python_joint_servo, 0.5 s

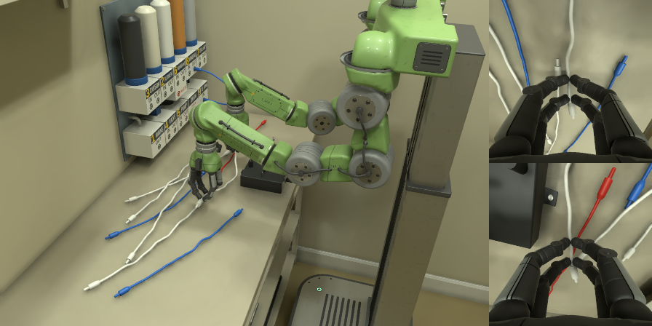R joints -14 -5 59 64 102 161 101, 508 -115 884, 4 -9 -99, 94 33 0, 0, tips 19 -7 148, 18 9 148, -18 10 148, -18 -6 148. L joints -5 -15 78 49 116 146 116, 501 187 881, 1 9 -100, -99 14 0, 0, tips 18 6 147, 18 -10 148, -18 -8 148, -18 8 148. Torso joints 673. Base. Camera 58 1202 1691, 25 -81 -54, -95 -31 1
right.servo_j([-0.249, -0.080, 1.026, 1.116, 1.787, 2.803, 1.759])
right.gripper.move(0.000)
right.move_thumb(0.019, -0.007, 0.148)
right.move_index(0.018, 0.009, 0.148)
right.move_middle(-0.018, 0.010, 0.148)
right.move_ring(-0.018, -0.006, 0.148)
left.servo_j([-0.084, -0.263, 1.356, 0.863, 2.017, 2.547, 2.027])
left.gripper.move(0.000)
left.move_thumb(0.018, 0.006, 0.147)
left.move_index(0.018, -0.010, 0.148)
left.move_middle(-0.018, -0.008, 0.148)
left.move_ring(-0.018, 0.008, 0.148)
torso.move(0.673)
base.move(0.000, 0.000, 0.000)

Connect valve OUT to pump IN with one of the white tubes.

right.servo_j([-0.179, -0.172, 1.108, 1.202, 1.868, 2.587, 1.381])
right.move_thumb(0.019, 0.036, 0.114)
right.move_index(0.018, -0.046, 0.096)
right.move_middle(-0.018, -0.044, 0.097)
right.move_ring(-0.018, 0.047, 0.095)
left.servo_j([-0.361, 0.026, 1.203, 0.730, 2.009, 2.385, 1.876])
left.move_thumb(0.019, -0.034, 0.115)
left.move_index(0.018, 0.044, 0.098)
left.move_middle(-0.018, 0.045, 0.097)
left.move_ring(-0.018, -0.044, 0.097)
